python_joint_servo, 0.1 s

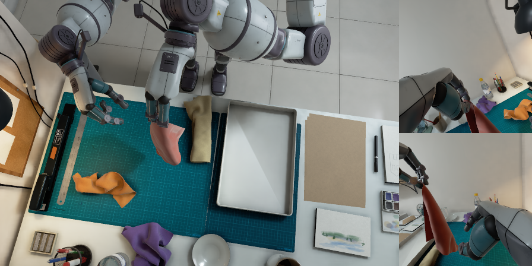R joints 19 15 10 113 59 -68 12, 641 -196 203, 12 74 -66, 98 0 18, 19, tips 21 31 153, 23 86 155, 9 55 93. L joints 59 17 -46 121 3 -96 52, 691 -44 379, 37 -8 -92, -93 0 -38, 0, tips 22 -51 151, 30 -70 153, 6 -69 153. Torso joints 528. Base. Camera 924 78 1038, -29 -3 -96, -14 99 1
right.servo_j([0.334, 0.254, 0.177, 1.978, 1.025, -1.190, 0.214])
right.gripper.move(0.019)
right.move_thumb(0.021, 0.031, 0.153)
right.move_index(0.023, 0.086, 0.155)
right.move_middle(0.009, 0.055, 0.093)
left.servo_j([1.036, 0.295, -0.803, 2.113, 0.049, -1.667, 0.900])
left.gripper.move(0.000)
left.move_thumb(0.022, -0.051, 0.151)
left.move_index(0.030, -0.070, 0.153)
left.move_middle(0.006, -0.069, 0.153)
torso.move(0.528)
base.move(0.000, 0.000, 0.000)

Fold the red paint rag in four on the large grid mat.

right.move_index(0.022, 0.085, 0.155)
left.move_thumb(0.023, -0.056, 0.149)
left.move_index(0.030, -0.067, 0.152)
left.move_middle(0.006, -0.068, 0.153)
